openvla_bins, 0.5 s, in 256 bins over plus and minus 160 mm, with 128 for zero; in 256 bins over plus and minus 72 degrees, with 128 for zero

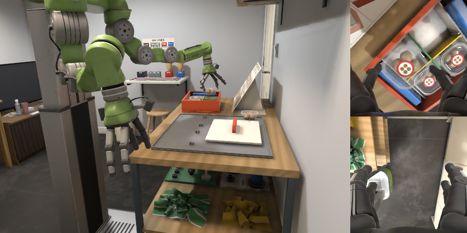R -109 100 642, 20 95 23, -21 28 -94, 126, tips 18 -74 147, 18 74 147, -18 74 147, -18 -74 147. L 239 -188 1658, 17 98 7, -84 18 -52, 126, tips 19 98 131, 18 -104 128, -18 -60 148, -18 49 146. Base. Camera 412, -3 -96 -28

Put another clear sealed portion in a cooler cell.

128 128 128 128 128 128 255 128 128 128 128 128 128 128 128 128 128 128 128 130 166 139 128 128 127 255 128 128 128 128 128 128 128 128 128 128 128 128 128 128 128
